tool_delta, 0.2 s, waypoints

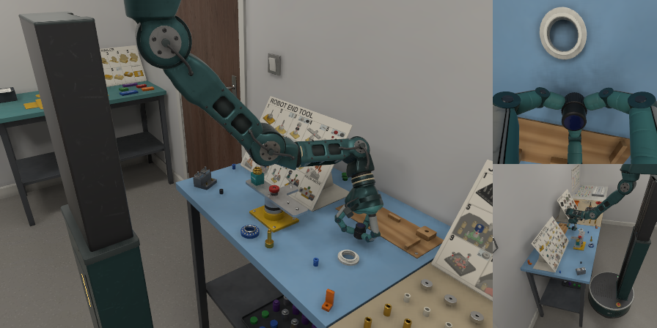R 309 654 877, 0 100 0, -32 0 95, 27, tips 0 -23 136, 19 11 135, -17 10 136. Base. Camera 1529, -1 44 90, 100 2 0

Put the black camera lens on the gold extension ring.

R501501486501501500485t500504498i493496496m506496496 B500500500
